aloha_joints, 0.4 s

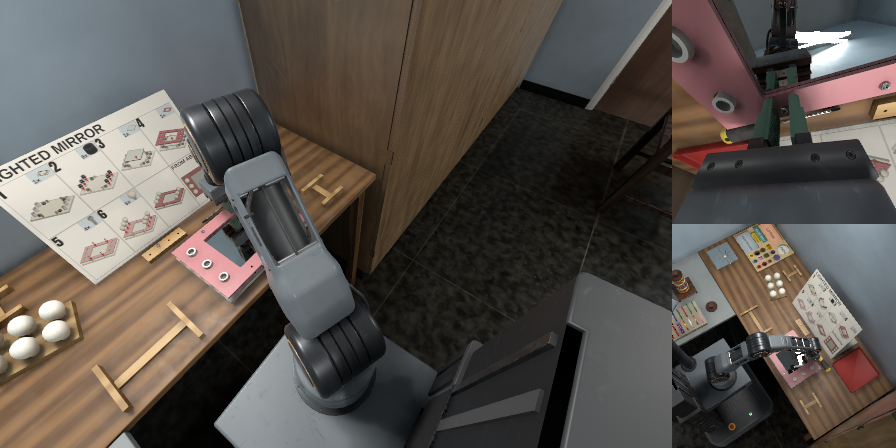R joints 21 39 93 0 48 166, 528 -174 831, 0 1 -100, 12 99 1, 15. Torso joints 435. Base. Head -55 53. Camera -17 106 1454, 35 -50 -80, -82 -57 0
[0.359, 0.687, 1.619, 0.008, 0.843, 2.903, 0.16, 0.435, 0.000, 0.000, 0.000, -0.959, 0.921]

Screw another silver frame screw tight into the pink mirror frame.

[0.360, 0.686, 1.619, 0.012, 0.844, 2.121, 0.16, 0.435, 0.000, 0.000, 0.000, -0.957, 0.921]
